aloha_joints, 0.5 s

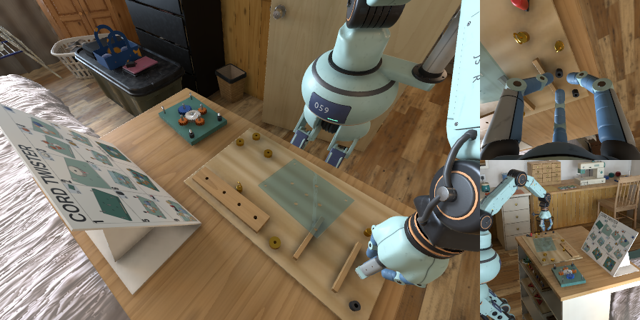R joints -29 45 78 -5 49 0, 503 297 863, 0 1 -100, 84 54 1, 26, tips 0 -21 147, 18 11 146, -18 10 146. Torso joints 270. Base. Camera 741 173 1306, -47 -42 -78, -64 76 -2
[-0.513, 0.793, 1.368, -0.087, 0.849, 0.000, 0.18, 0.000, -0.021, 0.147, 0.018, 0.011, 0.146, -0.018, 0.010, 0.146, 0.270, 0.000, 0.000, 0.000]

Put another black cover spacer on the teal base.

[-0.508, 0.848, 1.362, -0.090, 0.801, 0.000, 0.18, 0.000, -0.021, 0.147, 0.018, 0.010, 0.146, -0.018, 0.010, 0.146, 0.270, 0.000, 0.000, 0.000]
